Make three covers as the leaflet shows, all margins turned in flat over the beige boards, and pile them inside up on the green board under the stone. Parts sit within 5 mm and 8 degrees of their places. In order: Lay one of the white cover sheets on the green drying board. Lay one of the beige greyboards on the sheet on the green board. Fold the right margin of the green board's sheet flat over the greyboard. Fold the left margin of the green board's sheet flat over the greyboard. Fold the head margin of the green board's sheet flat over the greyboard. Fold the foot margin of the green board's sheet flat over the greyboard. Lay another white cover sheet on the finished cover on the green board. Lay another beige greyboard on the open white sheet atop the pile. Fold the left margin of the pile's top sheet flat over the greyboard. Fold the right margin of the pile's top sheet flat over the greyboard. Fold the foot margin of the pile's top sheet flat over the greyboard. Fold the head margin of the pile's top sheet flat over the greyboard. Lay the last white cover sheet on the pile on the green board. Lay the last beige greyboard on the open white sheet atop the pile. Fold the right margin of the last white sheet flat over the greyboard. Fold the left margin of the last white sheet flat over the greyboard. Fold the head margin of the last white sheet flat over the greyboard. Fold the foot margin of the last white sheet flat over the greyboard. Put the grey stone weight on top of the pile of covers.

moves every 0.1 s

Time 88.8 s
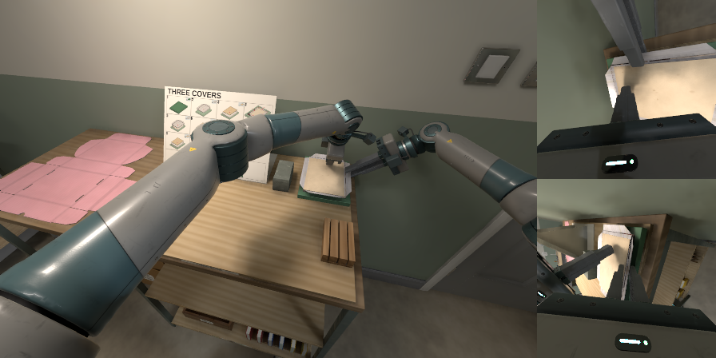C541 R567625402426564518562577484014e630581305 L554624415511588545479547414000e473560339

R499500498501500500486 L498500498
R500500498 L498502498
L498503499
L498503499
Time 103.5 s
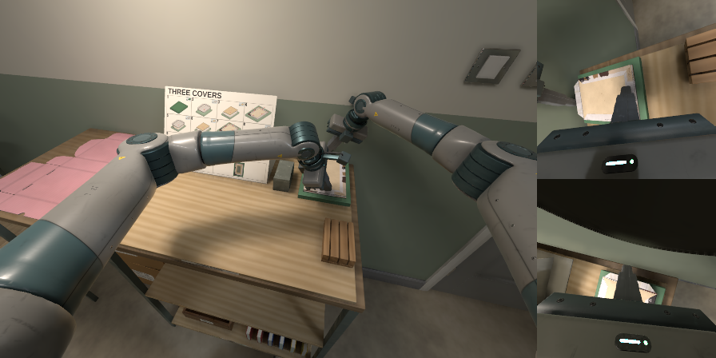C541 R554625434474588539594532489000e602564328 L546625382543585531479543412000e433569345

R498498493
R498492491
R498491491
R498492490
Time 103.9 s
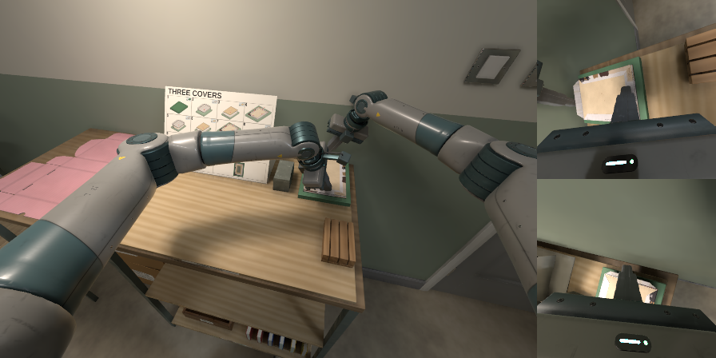C541 R554623432474588539594532489000e604564327 L546625382543585531479543412000e433569345

R496495488
R496497485
R495501484
R496504486
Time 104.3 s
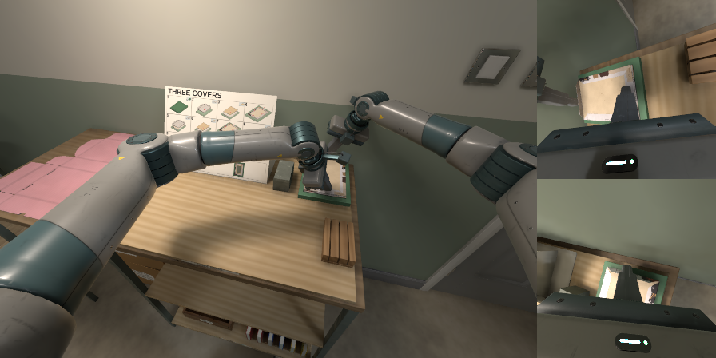C541 R552623427475588540594532489000e608563325 L546625382543585531479543412000e433569345

R497507491
R499506496 L498500499
R499498499 L498494499
R499486499 L498485499
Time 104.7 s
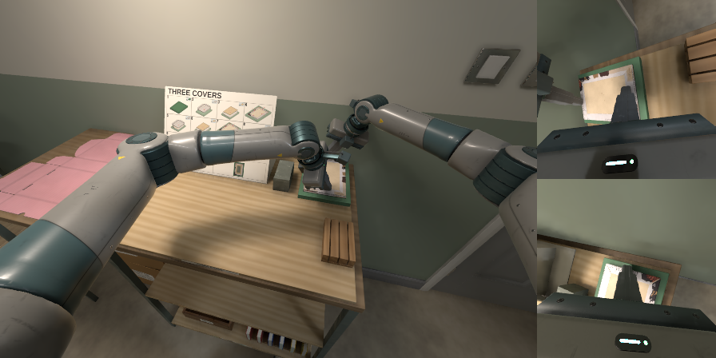C541 R552624426474588539594532489000e610564324 L546624382543585530479542412000e433569345

R498473499 L499473499
R498465498 L499466498
R499472498 L499473498
hold
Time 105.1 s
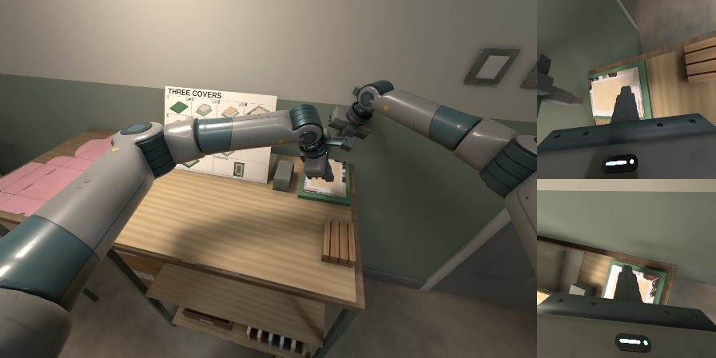C541 R552614426474588539594532489000e610560324 L546614382543585531478543412000e433564345

L499496499
R499499500
hold
hold
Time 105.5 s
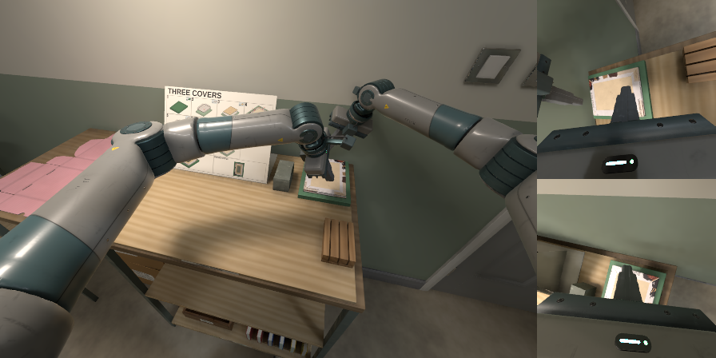C541 R552614426474588539594532489000e610559324 L546614381543585530478542412000e433563345

hold
hold
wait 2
R499499499500500500540 L487491501
R499499499501500500540 L474483505
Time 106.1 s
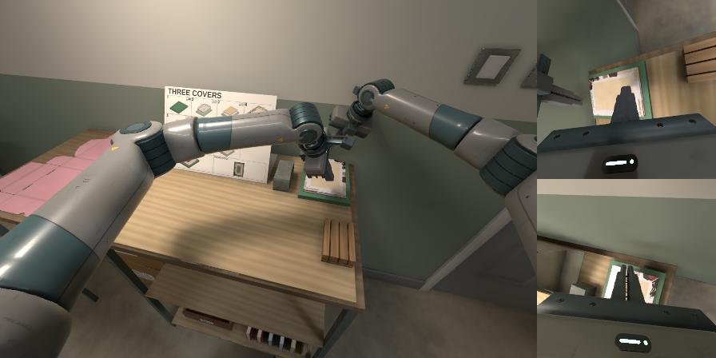C541 R552614426474588539594532489019e610559324 L545613382543585530478542412000e432563345

R498498498501500499540 L461471511
R498498496500500499538e497501502 L457464516e467480497
R496498485e507497495 L460458523
R495498471500500500500 L467454529
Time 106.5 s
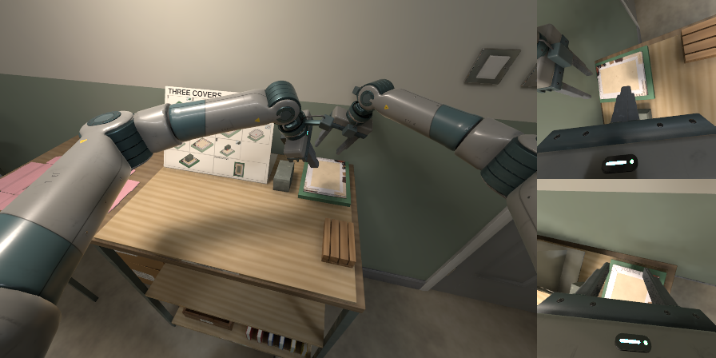C541 R552614424475588539594532489078e611559323 L531602387543585531479543412000e421556344

R490497456502500499500 L478453535
R485496447502501498500 L488451539
R477496443503501497500 L501453543
R470496445504502496500 L509456544
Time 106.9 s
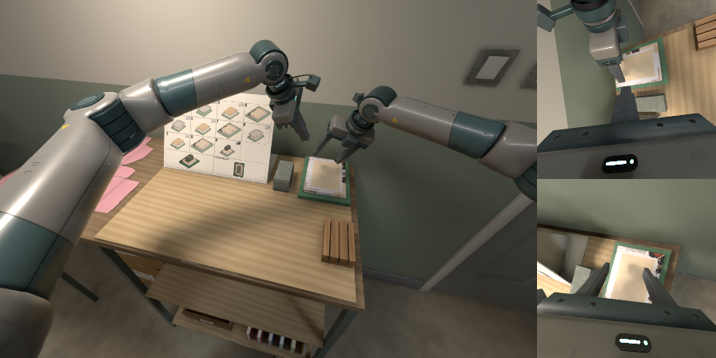C541 R547613408477588542595530489078e621557317 L526586401543585530478542412000e422548344

R464497450505503494500 L517463541
R458497455506503492500 L519470535
R452497462508504491500 L514481522
R448498469509505489500
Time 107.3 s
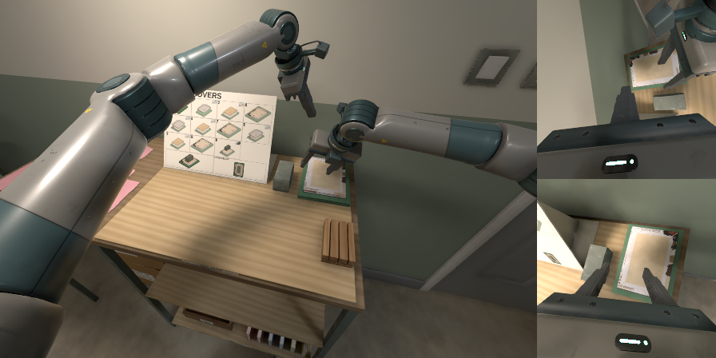C541 R533613392487586550597522487078e617555319 L532575414543585529478541412000e437540344

R444498479511506487500 L500497502
R442499489513506485500 L498499500501500500500
R448502501514507484500
R458505509514508484500
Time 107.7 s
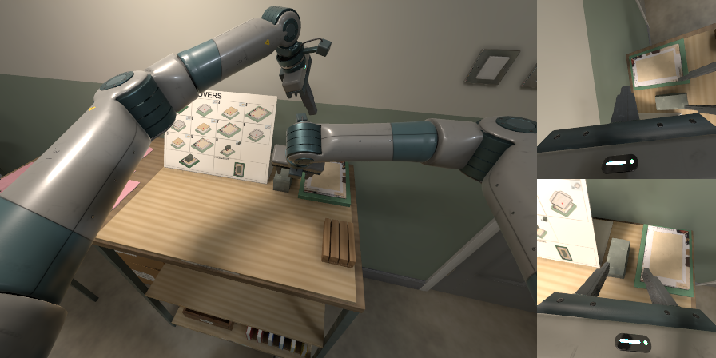C541 R514613387505578563598508482078e594553331 L532574415543585530478542412000e439540344

R474504508510506488500
R488502504506503494500
R498500500
hold
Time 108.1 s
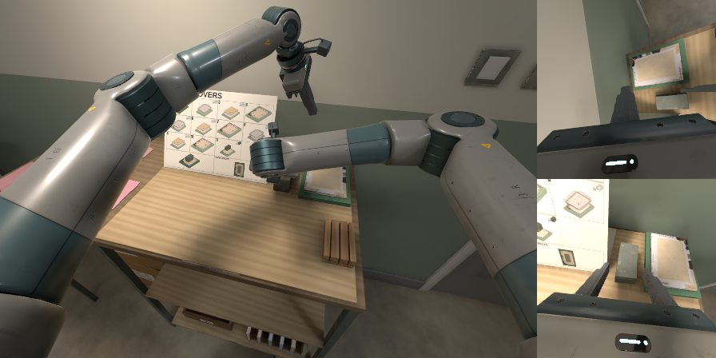C541 R508614389517570569597500477078e580554335 L532574415543585530478542412000e439540344

L501499498
hold
hold
R503506506
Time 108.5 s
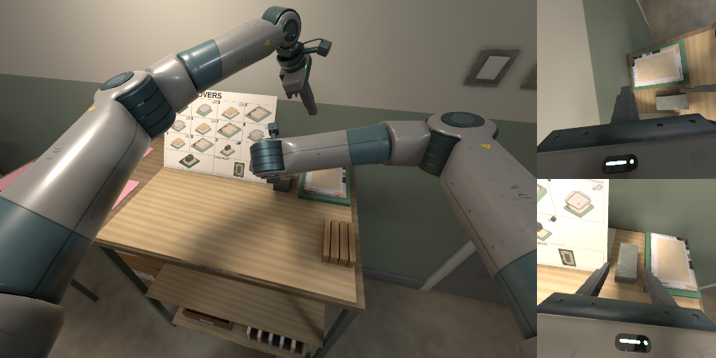C541 R508615389516570569597500477078e580554335 L532574415543585530478542412000e439540344

R506513513
R507519519
R506520520
R505520520500500500500
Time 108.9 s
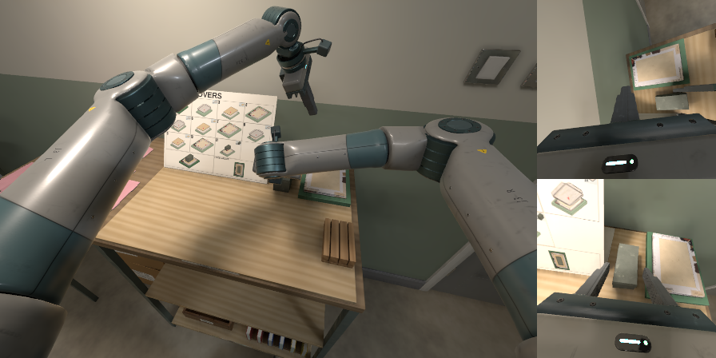C541 R510620395517571569597500477078e581557335 L532574415543585530478542412000e438540344

R505519519
R505518518
R504515515
R502510509
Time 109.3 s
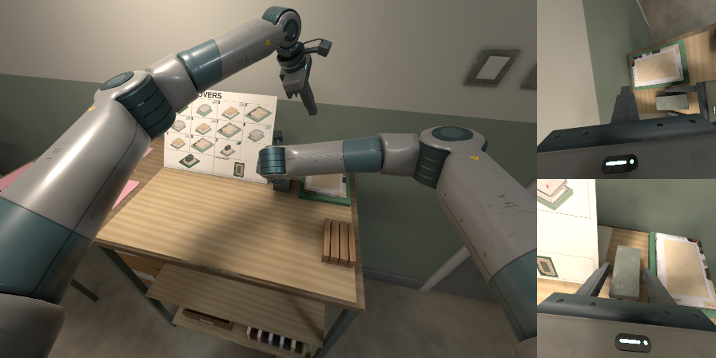C541 R512627402517571569597500477078e581561335 L532574415543585530478542412000e438540344

R501504504
hold
R500499499
hold
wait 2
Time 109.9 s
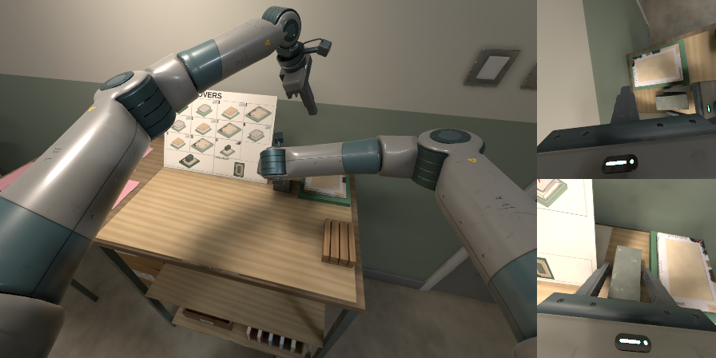C541 R512629403517571569597500477078e581562335 L532574415543585530478542412000e438540344

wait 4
R500498499500500500460
R500498499500500500460
R500498499500500500460
R501499499500500500490
R501492499500500500490
